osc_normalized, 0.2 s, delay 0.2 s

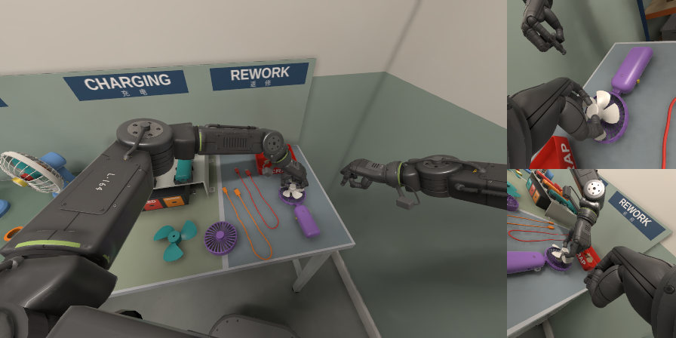R 524 -188 116, 18 27 -95, 51 79 32, 0, tips 18 37 68, 15 40 104, 5 36 62, -8 33 56, -19 33 50. L 536 -47 47, 0 0 -100, -4 100 0, 11, tips 14 -22 91, 15 -54 92, 5 -38 53, -8 -35 47, -18 -35 43. Base. Camera 134 14 529, 69 13 -71, 19 -98 0

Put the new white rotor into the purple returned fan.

[0.000, 0.000, 0.000, 0.000, 0.000, 0.000, 1.00, 0.000, 0.000, 0.000, 0.000, 0.000, 0.000, 0.000, 0.000, 0.000, 0.000, 0.000, 0.000, 0.000, 0.000, 0.000, 0.002, -0.012, -0.030, 0.000, 0.000, 0.000, 1.00, 0.000, 0.000, 0.000, 0.000, 0.000, 0.000, 0.000, 0.000, 0.000, 0.000, 0.000, 0.000, 0.000, 0.000, 0.000, 0.000, 0.000, 0.000]
